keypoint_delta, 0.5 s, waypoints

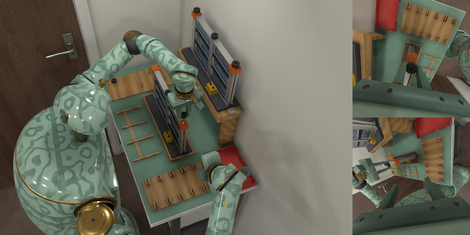R 89 934 541, -25 71 66, 26 70 -66, 69. L 34 1000 795, 0 100 1, -92 0 -40, 26. Base. Camera 1259, 1 79 61, 100 -1 0

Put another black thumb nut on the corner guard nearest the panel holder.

L499534500525499510477499490 B500500500
